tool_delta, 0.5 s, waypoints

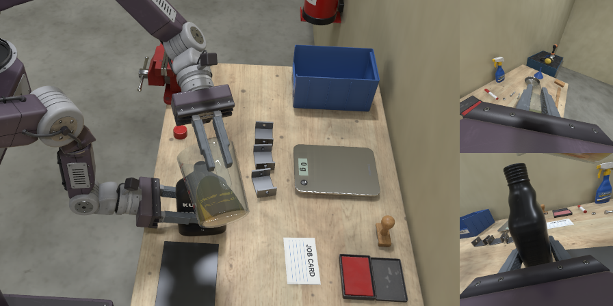R -44 1064 819, 95 28 11, 12 0 -99, 57. L 1 779 705, 28 36 -89, -95 -1 -30, 22. Camera 1145, 2 73 68, 100 -3 0

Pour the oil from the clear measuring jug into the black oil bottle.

R500500500500500500491 L502500494500504500479
